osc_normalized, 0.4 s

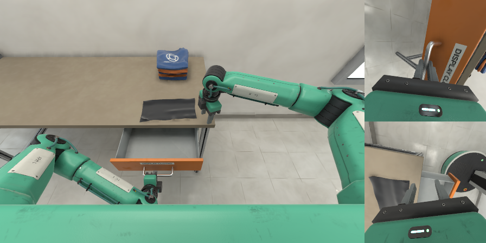R 565 -112 885, 0 1 -100, -94 -34 0, 51. L 362 131 692, 75 1 -67, 67 1 75, 12. Base. Head 0 52. Camera 131 0 1408, 61 0 -79, 0 -100 0

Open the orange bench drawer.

[0.000, 0.000, 0.000, 0.000, 0.000, 0.000, 0.07, -0.045, 0.000, 0.000, 0.000, 0.000, 0.000, 1.00, 0.000, 0.000, 0.000, 0.000, 0.000]
